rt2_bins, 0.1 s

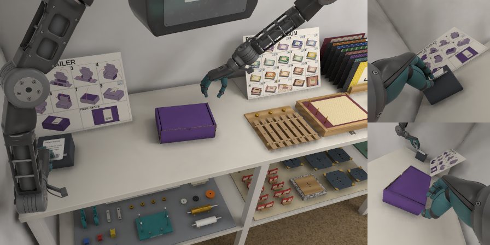R 131 -200 127, -3 18 -98, 35 92 16, 41, tips 15 19 124, 21 75 126, 4 75 125, -12 76 122. L 101 487 84, 70 -17 -69, -67 17 -72, 2, tips 15 -38 124, 23 -54 126, 6 -56 125, -10 -40 59. Base. Camera -752 426 908, 66 -36 -66, -46 -89 3

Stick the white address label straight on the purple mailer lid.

0 128 128 128 128 128 128 146 128 128 128 128 128 128 128 128 128 128 128 128 128 128 128 128 128 128 255 128 128 128 128 128 128 128 128 128 128 128 128 128 128 128
